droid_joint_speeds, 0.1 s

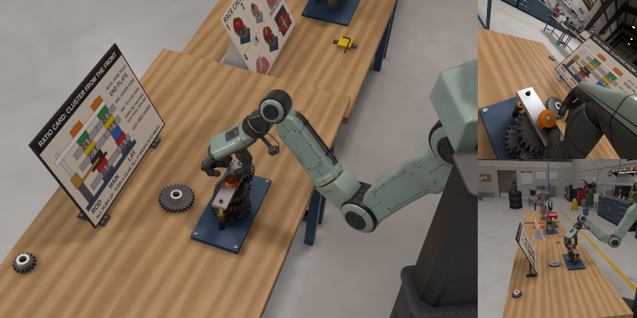R joints -46 19 111 24 -99 -31, 387 448 133, -1 0 -100, 5 100 0, 20, tips 23 29 129, 23 84 131, 8 52 90, -13 48 79. Torso joints 655. Base. Camera -742 547 1464, 66 -8 -75, -11 -99 0

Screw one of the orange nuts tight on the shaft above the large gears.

[-0.40, -0.28, 0.42, -0.21, -0.02, 0.34, 0.83, 0.000, 0.000, 0.000, 0.000, 0.000, 0.000, 0.000, 0.000, 0.000, 0.000, 0.000, 0.000, 0.000, 0.001, 0.000, -0.03]
